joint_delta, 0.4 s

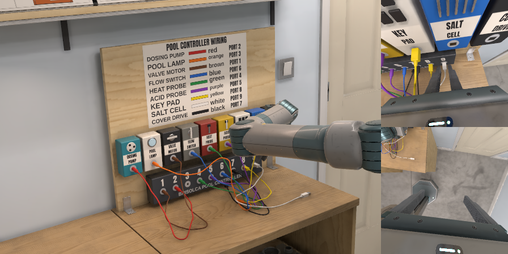R joints -9 135 43 93 -41 108 -147, 424 -378 560, 0 0 -100, 0 -100 0, 128. L joints 81 14 -86 81 49 -78 72, 797 13 92, 55 1 -83, 2 -100 0, 23. Torso joints 667. Base. Camera -644 1184 783, 82 -49 -29, -53 -85 -5

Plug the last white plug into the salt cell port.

R499500500500500499500500 L555534530634556404539500 B500500500
